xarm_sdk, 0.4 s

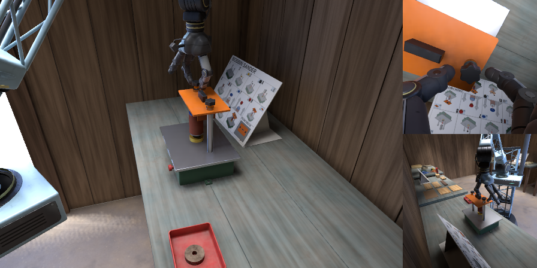R 762 56 294, 0 0 -100, 17 99 0, 48, tips 0 -36 176, 30 125 157, 0 35 178, -30 124 157. Camera 56 -635 663, 62 59 -52, 68 -73 -1
arm.set_servo_cartesian([761.7, 56.0, 293.7, -179.8, 0.0, 170.1])
arm.set_gripper_position(269)
arm.move_thumb(0.0, -36.4, 175.8)
arm.move_index(30.3, 124.9, 156.9)
arm.move_middle(0.0, 35.1, 178.0)
arm.move_ring(-30.3, 124.1, 157.3)

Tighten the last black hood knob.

arm.set_servo_cartesian([749.6, 78.4, 294.8, -179.8, 0.0, 170.1])
arm.move_thumb(0.0, -36.6, 175.7)
arm.move_index(30.3, 125.0, 156.9)
arm.move_middle(0.0, 35.4, 178.0)
arm.move_ring(-30.3, 124.4, 157.0)
